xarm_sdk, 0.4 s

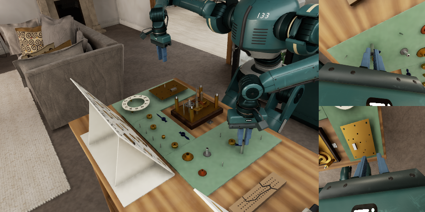R 389 -285 169, -1 0 -100, 0 -100 0, 28. L 462 283 58, 0 0 -100, 79 -61 0, 10. Base. Camera 976 634 621, -42 -72 -56, -82 56 -10
right.set_servo_cartesian([389.3, -284.5, 169.3, -179.7, 0.4, 0.1])
right.set_gripper_position(215)
left.set_servo_cartesian([462.4, 283.1, 58.4, -180.0, 0.0, 52.3])
left.set_gripper_position(80)
base.move(0.0, 0.0, 0.0)

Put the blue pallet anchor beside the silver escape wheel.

left.set_servo_cartesian([462.3, 283.1, 74.8, -180.0, 0.0, 52.3])
left.set_gripper_position(0)
base.move(-0.2, 0.2, 0.0)
